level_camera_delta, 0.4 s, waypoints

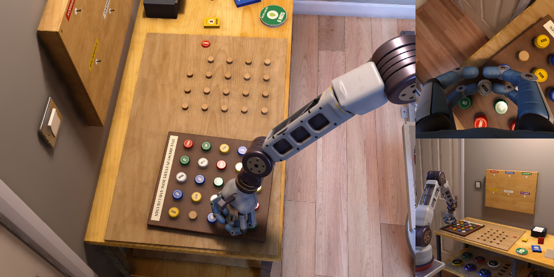R -30 1310 459, -36 87 -34, -69 0 72, 6, tips 18 -16 126, 18 5 125, -18 20 131, -18 -20 131. Base. Camera 1370, -5 88 48, 100 6 0

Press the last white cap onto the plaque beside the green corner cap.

R500513500500500500510t500499503i500511505m500496499r500504499 B500500500
